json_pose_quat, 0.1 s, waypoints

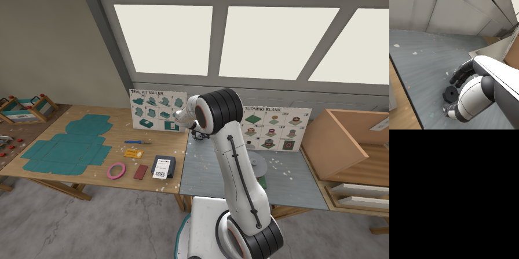R 619 171 27, 0 0 -100, 50 -87 0, 59, tips 21 26 177, 34 107 178, 9 107 178, -14 57 94, -30 56 84. Base. Camera 19 165 799, 65 6 -76, 9 -100 0
{"arm": {"position": [0.619, 0.171, 0.027], "rotation": [0.001, -0.966, -0.259, 0.002], "gripper": 0.059, "thumb": [0.021, 0.026, 0.177], "index": [0.034, 0.107, 0.178], "middle": [0.009, 0.107, 0.178], "ring": [-0.014, 0.057, 0.094], "little": [-0.030, 0.056, 0.084]}, "base": [0.000, 0.000, 0.000]}

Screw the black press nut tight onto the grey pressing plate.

{"arm": {"rotation": [-0.003, -0.967, -0.255, 0.002], "gripper": 0.041, "thumb": [0.021, 0.037, 0.177], "index": [0.034, 0.097, 0.178], "middle": [0.009, 0.097, 0.178], "ring": [-0.014, 0.058, 0.093], "little": [-0.030, 0.056, 0.083]}}
